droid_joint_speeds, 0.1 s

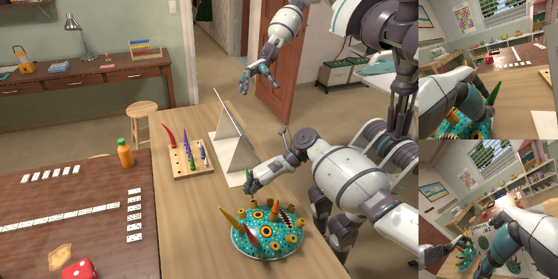R joints 52 108 -78 136 -147 -21 -76, 382 -283 1077, -1 91 -42, 100 2 1, 119, tips 21 -14 152, 30 130 154, 6 130 154. L joints 62 48 -86 132 -2 -90 116, 534 98 872, 29 -20 -94, -88 -45 -18, 8, tips 22 -38 153, 24 -77 155, 9 -56 79. Torso joints 525. Base. Camera 763 661 1541, -12 -79 -60, -98 18 -4

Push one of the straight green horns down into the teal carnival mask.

[0.00, 0.00, 0.00, 0.00, 0.00, 0.00, -0.01, 0.00, 0.000, 0.000, 0.000, 0.000, 0.000, 0.000, 0.000, 0.000, 0.000, -0.06, 0.08, 0.00, 0.01, -0.06, 0.13, 0.09, 1.00, 0.000, 0.000, 0.000, 0.000, 0.000, 0.000, 0.000, 0.000, 0.000, 0.000, 0.000, 0.000, 0.00]
